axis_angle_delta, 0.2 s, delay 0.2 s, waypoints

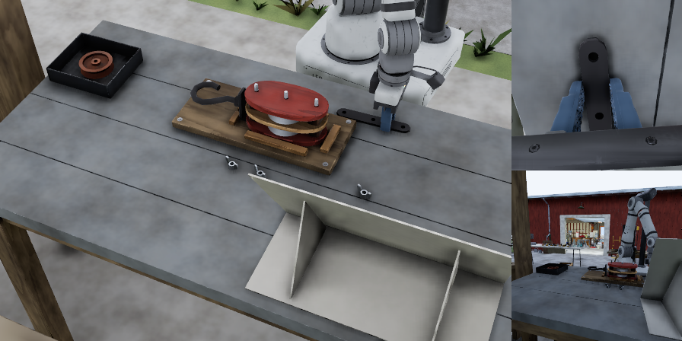R 307 206 834, 0 0 -100, 99 17 0, 26. Base. Camera 1413 615 1932, -56 -39 -73, -53 84 -4

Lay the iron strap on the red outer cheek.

position: 0.0 0.0 1.1; rotation: 0.35 -0.46 -0.82 0.2; gripper: 1.3
base: -0.1 0.0 0.0
